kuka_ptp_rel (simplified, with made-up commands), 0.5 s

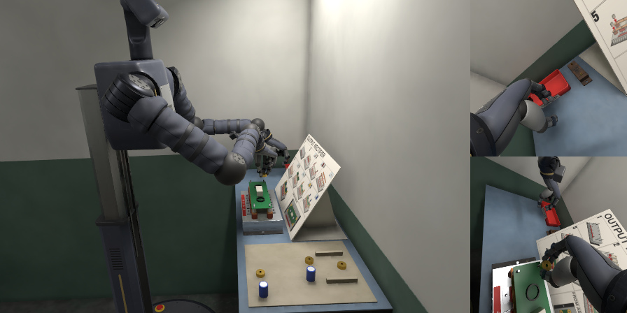R joints 50 1 -78 89 31 -65 31, 445 180 986, 0 -1 -100, 62 79 -1, 17, tips 16 29 124, 24 60 126, 6 62 125, -10 42 56, -22 42 51. L joints 8 44 -6 86 42 -54 4, 540 449 928, 0 0 -100, -100 -3 0, 29, tips 14 -25 124, 24 -69 125, 6 -69 125, -10 -40 66, -22 -39 60. Torso joints 867. Base. Camera 369 -1039 1475, -3 95 -32, 100 2 -4

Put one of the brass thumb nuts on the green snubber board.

R: PTP_REL {A1 0.02, A2 -0.79, A3 0.04, A4 -1.20, A5 0.16, A6 0.39, A7 -0.27}
R: GRIP(2.4)
L: PTP_REL {A1 0.05, A2 0.00, A3 -0.01, A4 -0.19, A5 0.13, A6 0.08, A7 -0.15}
L: GRIP(29.4)
